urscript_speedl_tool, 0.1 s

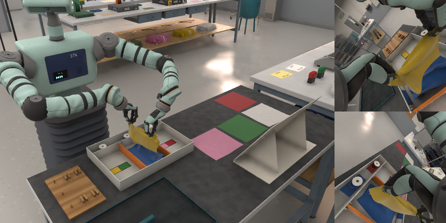R -171 694 1119, 0 100 0, 77 0 64, 0, tips 13 31 105, 16 41 105, 4 39 104. L -69 692 1015, 0 100 0, 77 0 64, 0, tips 13 -36 103, 16 -47 104, 4 -46 104. Base. Camera 856, 0 50 87, 100 0 0

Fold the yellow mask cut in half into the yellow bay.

speedl(in_tool([0.000, 0.000, 0.000, 0.00, 0.00, 0.00]), a=5) # right
rq_move(255) # right
set_thumb([0.000, 0.000, 0.000]) # right
set_index([0.000, 0.000, 0.000]) # right
set_middle([0.000, 0.000, 0.000]) # right
speedl(in_tool([0.000, 0.000, 0.000, 0.00, 0.00, 0.00]), a=5) # left
rq_move(255) # left
set_thumb([0.000, 0.000, 0.000]) # left
set_index([0.000, 0.000, 0.000]) # left
set_middle([0.000, 0.000, 0.000]) # left
set_base([0.000, 0.000, 0.00])
